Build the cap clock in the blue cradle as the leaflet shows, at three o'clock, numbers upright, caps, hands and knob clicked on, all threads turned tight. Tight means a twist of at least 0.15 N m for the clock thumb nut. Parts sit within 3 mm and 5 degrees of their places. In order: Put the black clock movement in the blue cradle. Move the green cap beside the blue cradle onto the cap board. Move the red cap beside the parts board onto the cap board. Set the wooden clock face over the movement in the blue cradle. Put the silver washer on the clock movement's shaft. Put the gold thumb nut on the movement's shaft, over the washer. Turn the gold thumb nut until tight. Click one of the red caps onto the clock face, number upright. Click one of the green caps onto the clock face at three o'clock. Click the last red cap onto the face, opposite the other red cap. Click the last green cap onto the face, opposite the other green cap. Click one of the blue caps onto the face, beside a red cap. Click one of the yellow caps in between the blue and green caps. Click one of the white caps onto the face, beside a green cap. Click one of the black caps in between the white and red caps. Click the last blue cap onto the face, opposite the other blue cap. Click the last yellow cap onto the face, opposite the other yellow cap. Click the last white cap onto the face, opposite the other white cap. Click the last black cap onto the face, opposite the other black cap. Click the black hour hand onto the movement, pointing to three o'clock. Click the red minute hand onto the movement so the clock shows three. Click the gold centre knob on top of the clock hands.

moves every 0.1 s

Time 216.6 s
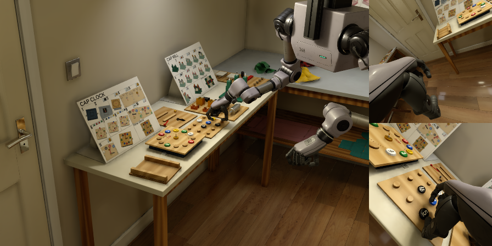C525 R546751792500600500403500525022t515521609i523572610m505544574r489540566l473538559e641694822 L612716617500600500600500501028t516483609i524424610m505457574r489460566l473462559e709687643

R501506501
R499503499
hold
hold
hold
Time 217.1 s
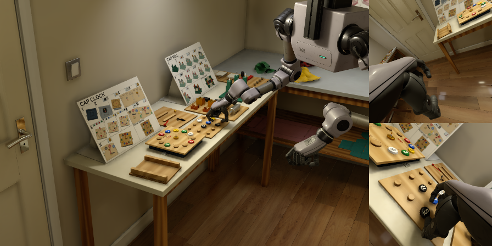C525 R545752791500600500403500525022t515521609i523572610m505544574r489540566l473538559e641693824 L612716616500600500600500502028t516483609i524424610m505457574r489460565l473462559e709687643

R500504500
R500508500
R500509500
R500509500
R500506500
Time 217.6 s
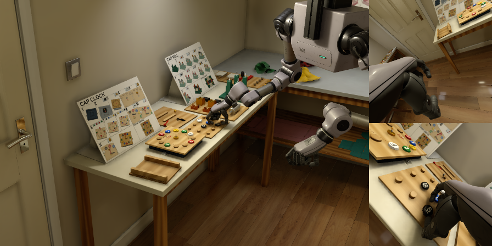C525 R545756791500600500403500525022t515521609i523572610m505544574r489540566l473538559e642694822 L612716616500600500600500502028t516483609i524424610m505457574r489460565l473462559e709687643

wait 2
Rt500502500i500498500
Rt500505500i499495500
hold
Ri499495500
Ri499495500
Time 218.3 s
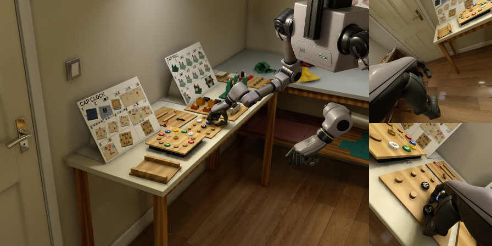C525 R545756791500600500403500525015t515525609i523567610m505544574r489540566l473538559e642694822 L612716616500600500600500502028t516483609i524424610m505457574r489460566l473462559e709687643

Rt500501500i499495500
Rt500502500i499495500
Rt500499499i500499499
Rt501503498i500497498m500500498r500500498l500500499
Rm500500497r500500497l500500497
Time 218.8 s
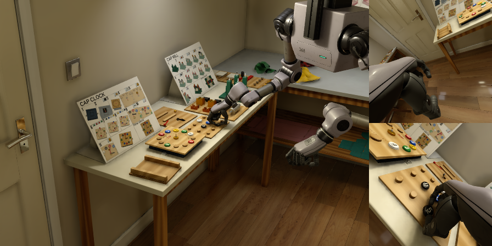C525 R545756791500600500403500525013t515525608i522563609m505544573r489540565l473538559e642694822 L612716616500600500600500502028t516483609i524424610m505457574r489460565l473462559e709687643

Rt501505499i500496499m500500497
Rt500505499i499495499m500500497r500500497
Rt500506498i499493498m500500497r500500497l500500498
R500501500t500507498m500500497l500500498
Rt501508497i499492496m500500497r500500497l500500498
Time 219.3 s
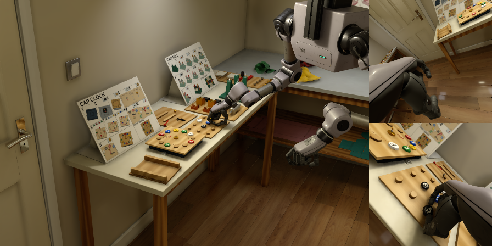C525 R545756791500600500403500525013t515526609i522563610m505544568r489540561l473538555e642694822 L612716616500600500600500502028t516483609i524424610m505457574r489460565l473462559e709687643

Rt501509497i499491496m500500497l500501498
hold
Rm500500497r500501498l500501498
hold
hold
R500498500m500501498r500501499l500501499
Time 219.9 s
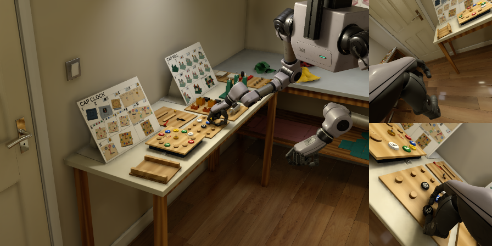C525 R545756791500600500403500525013t515526609i522563610m505544564r488541557l473539552e642694822 L612716616500600500600500502028t516483609i524424610m505457574r489460565l473462559e709687643

R497487496
R492476489500498500500
R483475476500496500500r500501499l500501499
R476480465500495500500
R471486457499495500500
